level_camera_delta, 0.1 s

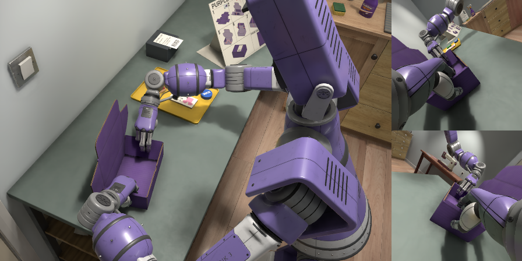R -93 944 751, -6 94 -33, -15 -33 -93, 16, tips 15 33 123, 23 64 125, 6 64 125, -11 44 57. L -129 950 545, 4 98 21, -30 21 -93, 3, tips 18 -39 123, 24 -58 125, 7 -56 123, -10 -44 55. Base. Camera 994, 6 75 66, 100 -8 0

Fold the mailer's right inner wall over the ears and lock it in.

R500509506491500500485t504528488i498488495m499489495r500499500 L502515498498500497497t501474488i497515494m498510495r500500501 B500500500
